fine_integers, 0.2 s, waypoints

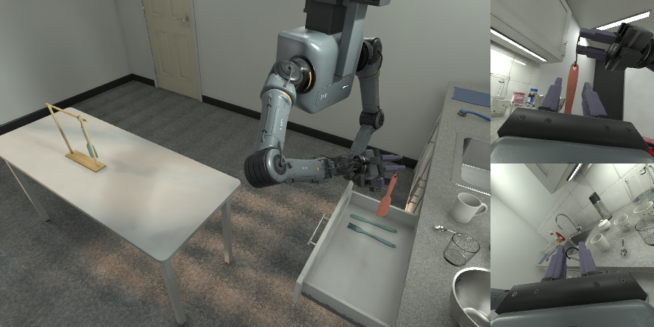R 400 -11 424, 58 82 0, 69 -49 -53, 26. L 385 11 310, 66 -46 60, -57 -82 0, 40. Base. Camera 662 -939 1050, -60 51 -62, 65 76 1
39964,-1086,42359,-16909,-3394,-12443,2617,38549,1105,30964,11520,-3593,22974,4003,0,0,0

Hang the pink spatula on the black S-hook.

39969,-1078,42402,-16909,-3392,-12441,0,38473,1167,30965,11518,-3595,22970,4003,2,4,3
